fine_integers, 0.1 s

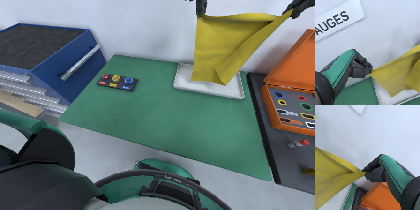R 622 -248 346, 40 7 -91, 91 6 41, 0, tips 15 47 123, 25 53 127, 5 37 120, -10 43 56, -22 42 51. L 623 9 342, 28 -30 -91, -95 0 -30, 0, tips 15 -40 125, 23 -48 125, 5 -47 126, -10 -43 56, -22 -42 51. Base. Head 16 49. Camera 134 21 467, 52 18 -83, 27 -96 -4
62209,-24768,34569,19320,20892,4883,0,1539,4685,12305,2531,5330,12654,500,3747,11989,-1008,4332,5582,-2180,4157,5105,62254,878,34190,-21160,22251,-6564,0,1476,-3982,12509,2336,-4840,12511,463,-4730,12570,-1033,-4250,5606,-2194,-4187,5110,0,0,0,2778,8484

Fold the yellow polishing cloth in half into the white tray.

63854,-24779,34503,18293,20962,6257,10,1620,5713,11889,2130,4129,12251,501,3987,12171,-1021,4360,5560,-2113,4080,5175,63842,893,34149,-21136,22221,-6589,55,1682,-5908,11806,2059,-3941,12147,470,-3862,12122,-1045,-4204,5615,-2153,-4192,5117,-1,0,0,2758,8476
